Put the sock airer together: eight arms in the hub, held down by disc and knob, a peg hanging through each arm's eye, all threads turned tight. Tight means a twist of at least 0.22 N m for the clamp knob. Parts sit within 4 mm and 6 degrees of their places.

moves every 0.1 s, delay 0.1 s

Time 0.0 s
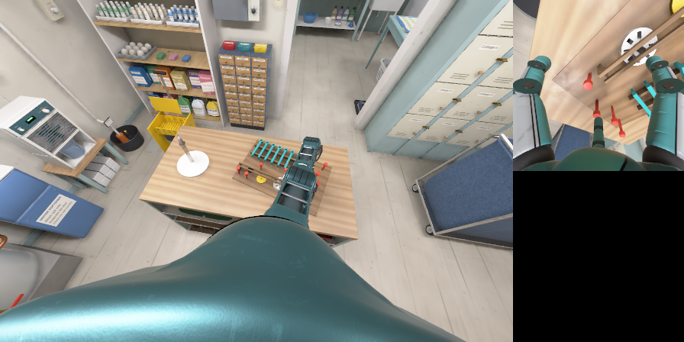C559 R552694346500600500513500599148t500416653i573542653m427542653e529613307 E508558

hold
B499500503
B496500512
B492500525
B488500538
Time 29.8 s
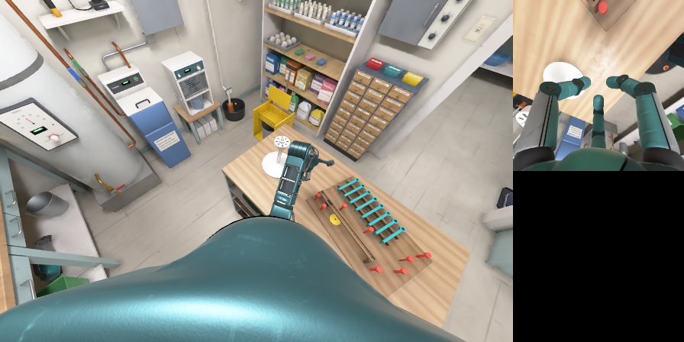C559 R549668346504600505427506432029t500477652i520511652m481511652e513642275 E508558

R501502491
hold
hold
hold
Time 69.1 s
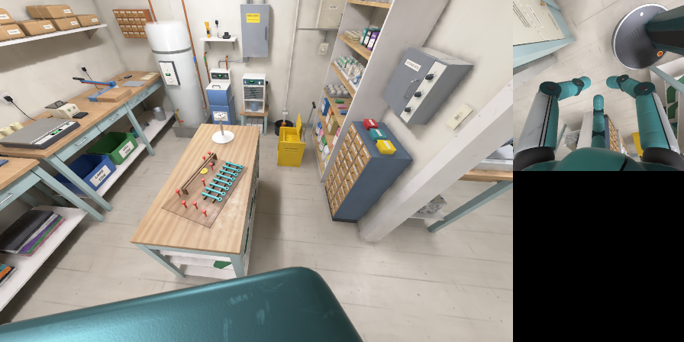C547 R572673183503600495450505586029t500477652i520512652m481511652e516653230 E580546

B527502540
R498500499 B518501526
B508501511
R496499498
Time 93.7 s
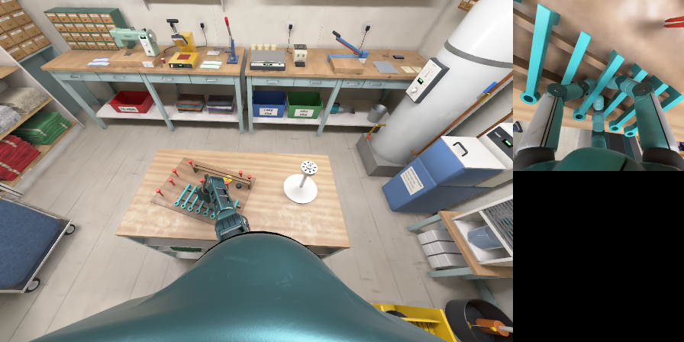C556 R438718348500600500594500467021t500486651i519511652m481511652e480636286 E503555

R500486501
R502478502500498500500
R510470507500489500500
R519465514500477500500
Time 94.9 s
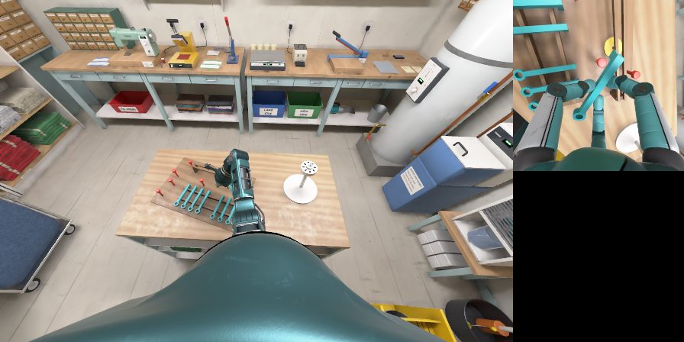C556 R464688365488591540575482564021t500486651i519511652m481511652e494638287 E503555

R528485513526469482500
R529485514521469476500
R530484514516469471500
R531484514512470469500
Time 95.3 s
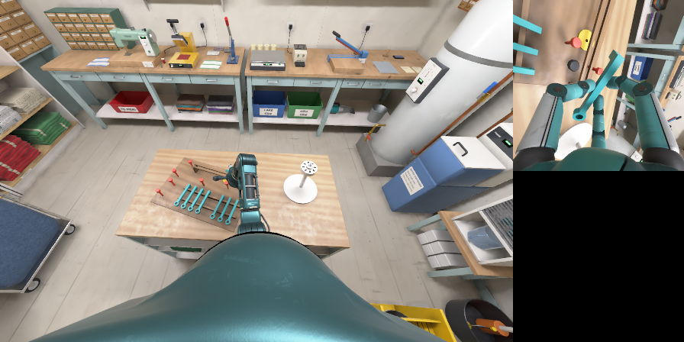C556 R476681371487575564530441575021t500486651i519511652m481511652e496640283 E503555

R531484514508471467500
R531483513506471466500
R532483513503470466500
R533484513500470466500
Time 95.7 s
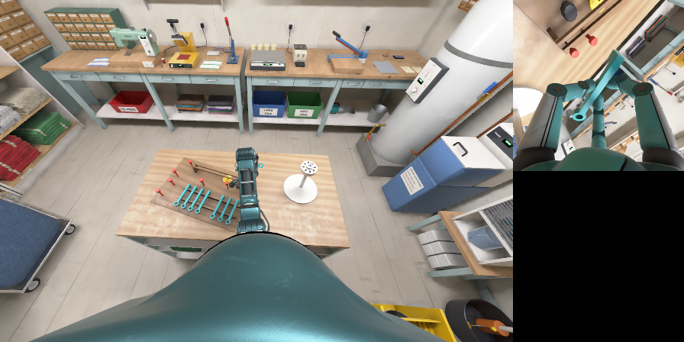C556 R490674377492572568466433566021t500486651i519511652m481511652e495638286 E503555

R533484513496470467500
R533485513490470469500
R532485513483469473500
R531486512477469478500
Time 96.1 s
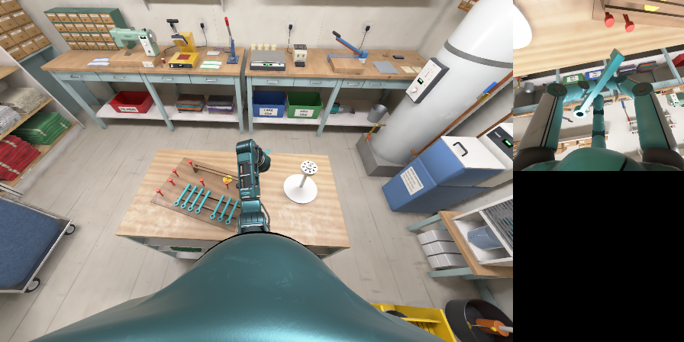C556 R503668381497579561421461547021t500486651i518510652m482511652e496635292 E503555

R531487512473469484500
R532487511471468489500
R536487511475465493500
R541486510481461495500
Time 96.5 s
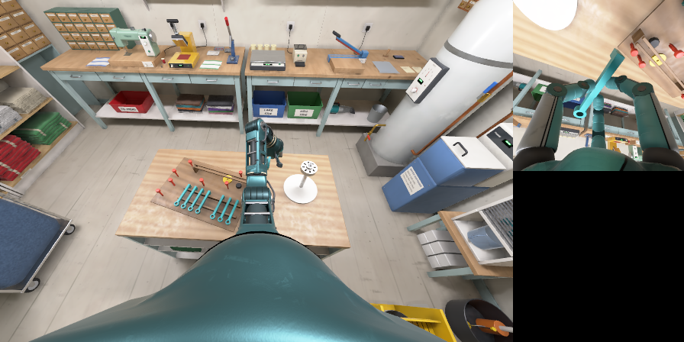C556 R516663385498597526401495511021t500486651i518510652m482511652e500620308 E503555

R548487508489458496500
R552489507497458498500
R549494505501465499500
R542498503503473499500
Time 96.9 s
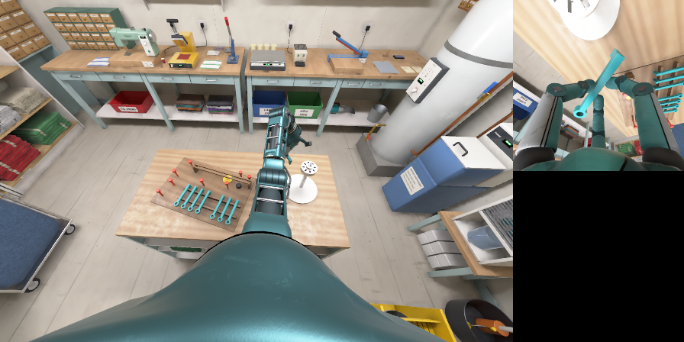C556 R539658389495600504414498448021t500486651i518510652m482511652e515611313 E503555

R529505501502484499500
R517510501
R508510501
R502507500
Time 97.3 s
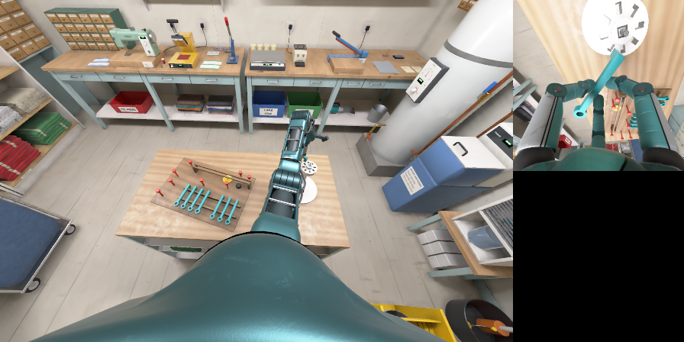C556 R550660389495600504426500433021t500486651i518510652m482511652e520610312 E503555

hold
R500501500501500500500
R500500500
hold
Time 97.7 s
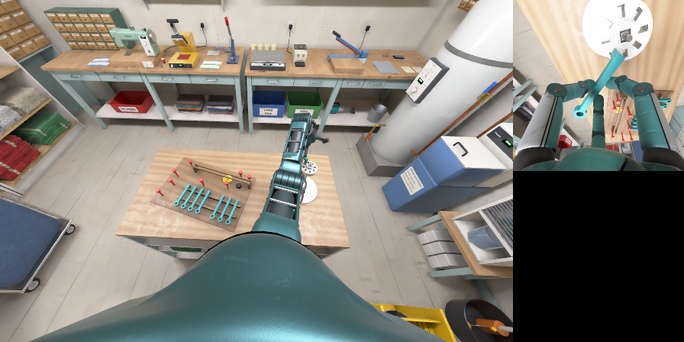C556 R550661390495600505426500433021t500486651i518510652m482511652e520611312 E503555

hold
hold
R500500501500500503500
R500500501500500506500
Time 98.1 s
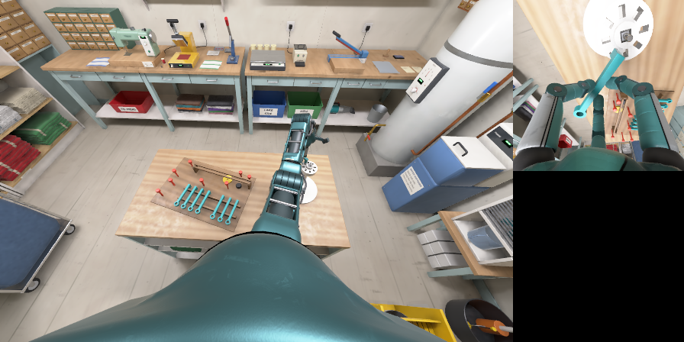C556 R550662390494600505426499433021t500486651i518510652m482511652e521611312 E503555

R501501501500500505500
R501505500
R500506500
R499505500
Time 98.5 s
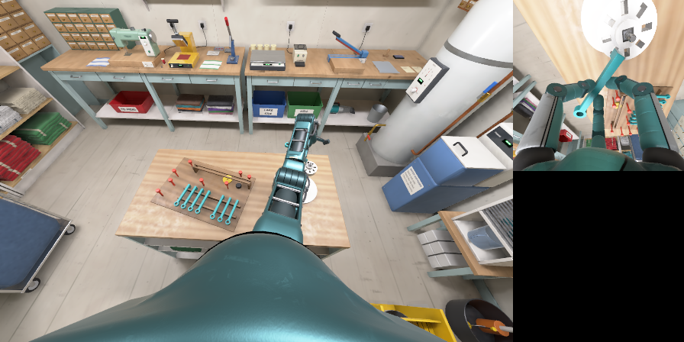C556 R550663390489599505426496433021t500486651i518510652m482511652e522609312 E503555

R500504500
R500503500
R501503499
R501503499
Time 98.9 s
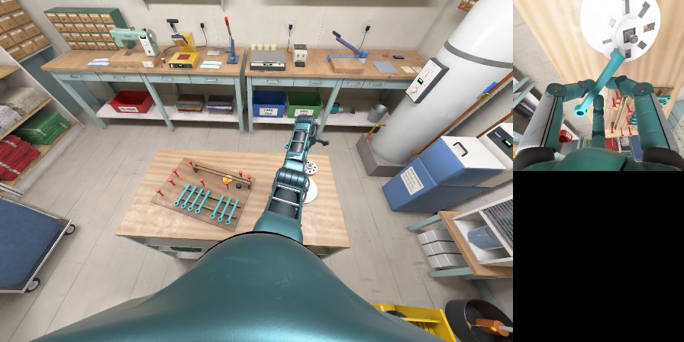C556 R550664390490599505426496433021t500486651i518510652m482511652e522609312 E503555

R501503499
R500501500
hold
hold
hold
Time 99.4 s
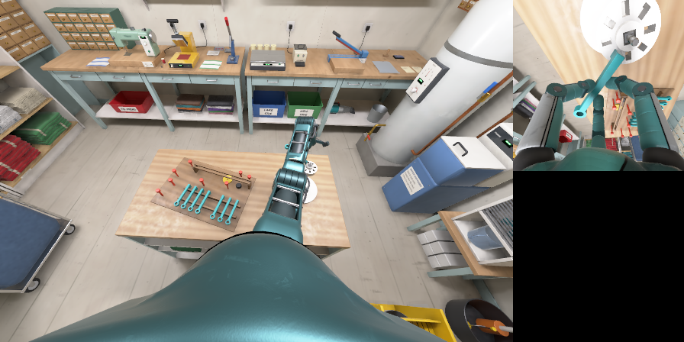C556 R550665390489599505426496433021t500486651i518510652m482511652e522610312 E503555

R500503500499500499500
R499506501
R498508501498500498500
R499508501
R499507500499500499500
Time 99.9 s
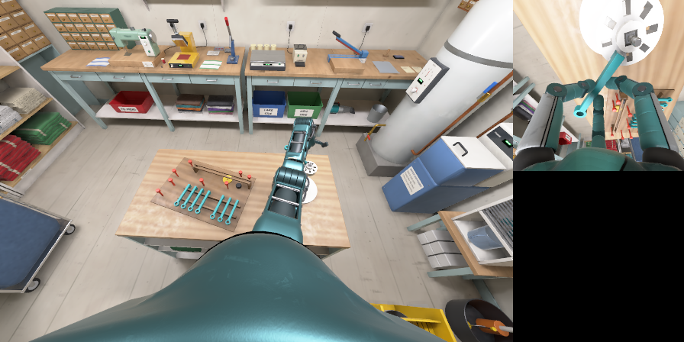C556 R550668390491600503426496433021t500486651i518510652m482511652e522608313 E503555

R499505500
hold
hold
hold
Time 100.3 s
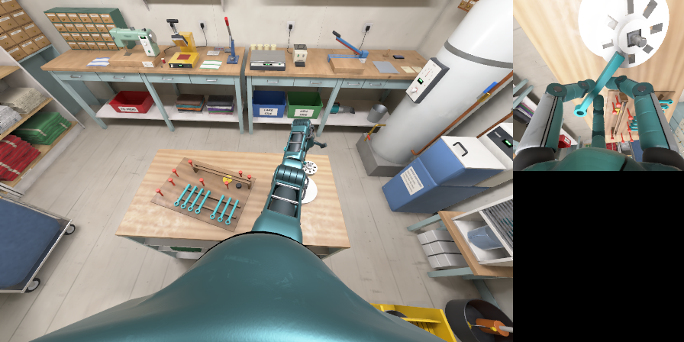C556 R550670390492600503426496433021t500486651i518510652m482511652e521608314 E503555

R500501500t500500501i501500500m500500501
Rt500501500i499500500m501500500
Rt500499500i501501500m499500500
Rt500499499i502501500m499501499
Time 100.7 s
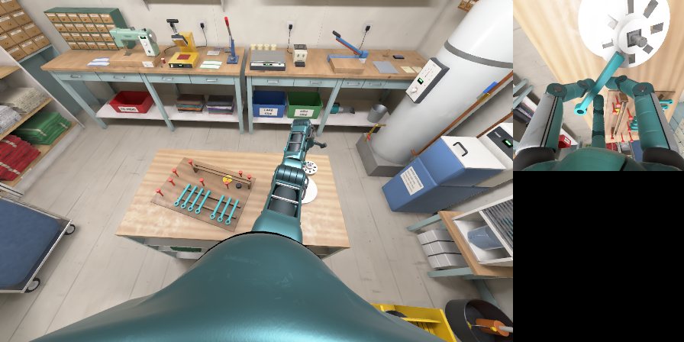C556 R550670390492600503426496433022t500484652i518510652m481511653e522607314 E503555

Rt500498499i503501500m498501499
R500499500m498501500
R500496500m498501500
R499493500t500496500
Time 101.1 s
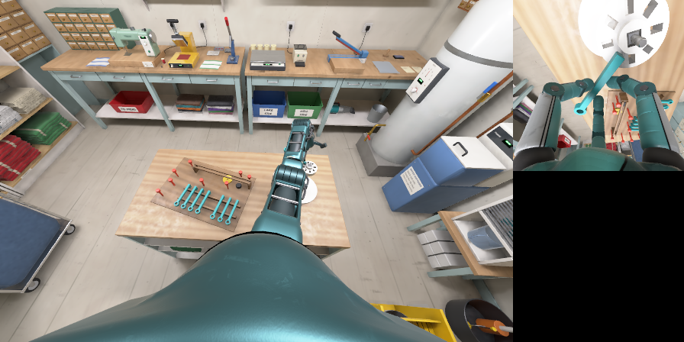C556 R550669390492600503426496433027t500482651i520512652m479512652e521608314 E503555

R495487499t500495501i499500500m501500500
R486482499499502500500
R467491494499507499500
R449505487499512499500
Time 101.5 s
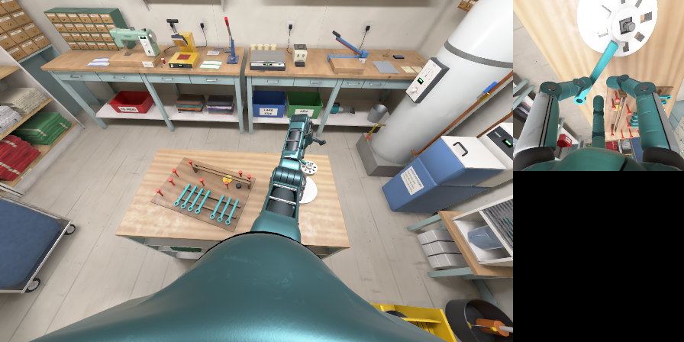C556 R545664390492600502424496435029t500478652i520511652m480512652e520609313 E503555

R440518479498517499500t500499500
R439523475498520499500
R442528472497521499500
R444530469497522499500
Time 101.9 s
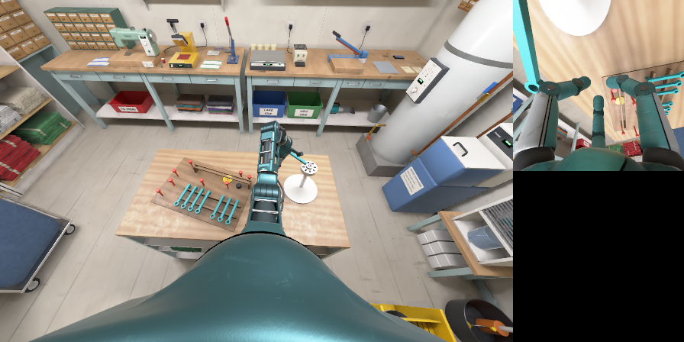C556 R521671380495600502410496456029t500477652i520511652m480512652e506621307 E503555

R447530467498524499500
R448530466498524499500
R449531464499524499500
R450531463501523500500
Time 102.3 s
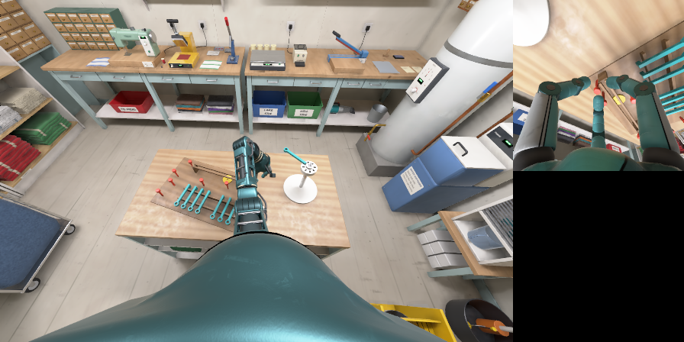C556 R496686364497600502400497494029t500477652i520511652m480512652e490630297 E503555

R452532460508522502500
R453532459513521504500
R457531459511518505500
R463528464505514505500
